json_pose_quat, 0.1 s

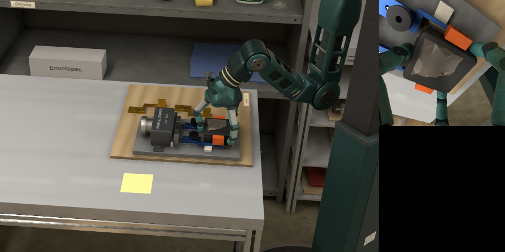R 181 278 953, -1 0 -100, -66 -75 0, 90, tips 0 -53 152, 47 27 153, -46 26 152. Base. Camera -881 1231 1925, 65 -51 -56, -60 -80 3
{"arm": {"position": [0.181, 0.278, 0.953], "rotation": [0.000, -0.936, 0.352, 0.003], "gripper": 0.090, "thumb": [0.000, -0.053, 0.152], "index": [0.047, 0.027, 0.153], "middle": [-0.046, 0.026, 0.152]}, "base": [0.000, 0.000, 0.000]}

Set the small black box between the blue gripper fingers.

{"arm": {"position": [0.181, 0.278, 0.948], "gripper": 0.075, "thumb": [0.000, -0.046, 0.152], "index": [0.031, 0.022, 0.151], "middle": [-0.030, 0.021, 0.151]}}
